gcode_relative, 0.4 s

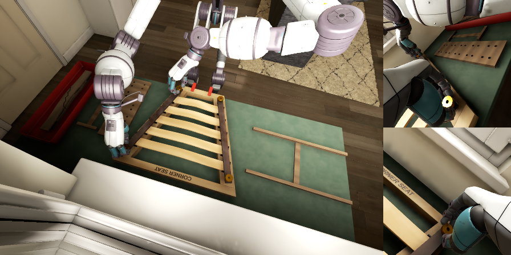R 917 -216 80, 0 1 -100, 99 12 0, 19, tips 17 39 152, 34 77 154, 9 80 154. L 563 -80 81, 1 1 -100, -81 59 0, 22, tips 22 -36 153, 34 -79 155, 9 -79 154. Base. Camera 1155 87 789, -47 -7 -88, -21 98 3

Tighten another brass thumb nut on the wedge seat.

T1 G91 G1 X-0.6 Y0.5 Z-0.2 A0.1 B0.0 C-2.1 S3.0
T1 M100 (thumb) 1.3 0.6 0.1
T1 M100 (middle) -0.2 -2.1 -0.4
T2 G91 G1 X0.3 Y-0.6 Z-0.4 A0.1 B0.0 C-22.6 S3.2
T2 M100 (thumb) 0.5 -16.3 -6.5
T2 M100 (index) -1.9 10.3 -3.0
T2 M100 (middle) -1.0 7.7 -2.8
